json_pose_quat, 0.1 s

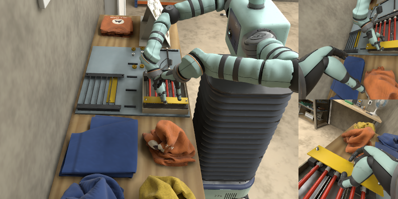R 373 159 71, -40 -1 -92, 1 100 -1, 22, tips 13 15 91, 14 63 92, 5 38 53. L 392 333 261, 0 0 -100, -77 64 0, 81, tips 13 10 103, 18 -89 104, 3 -90 105. Base. Camera 500 1143 927, -4 -75 -66, -100 1 5
{"right": {"position": [0.373, 0.159, 0.071], "rotation": [0.204, -0.008, -0.979, 0.005], "gripper": 0.022, "thumb": [0.013, 0.015, 0.091], "index": [0.014, 0.063, 0.092], "middle": [0.005, 0.038, 0.053]}, "left": {"position": [0.392, 0.333, 0.261], "rotation": [0.000, 0.422, -0.907, -0.001], "gripper": 0.081, "thumb": [0.013, 0.010, 0.103], "index": [0.018, -0.089, 0.104], "middle": [0.003, -0.090, 0.105]}, "base": [0.000, 0.000, 0.000]}

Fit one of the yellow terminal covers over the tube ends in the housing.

{"right": {"position": [0.373, 0.160, 0.062], "gripper": 0.007, "thumb": [0.013, 0.021, 0.089], "index": [0.015, 0.057, 0.090]}}
